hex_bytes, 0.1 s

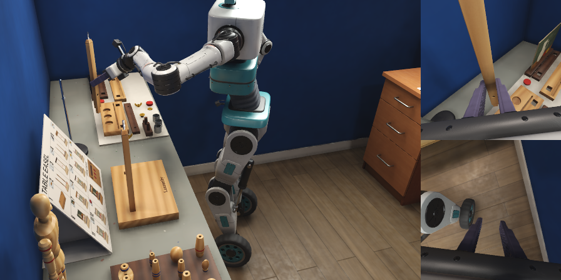R 153 1242 2018, 0 100 0, 17 0 99, 42. L -455 717 1550, -76 57 30, 36 0 93, 23. Base. Camera 1728, 1 54 84, 100 -3 0

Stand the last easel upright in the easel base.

800800800800800800AB2802803807800800800FFB7D980086F
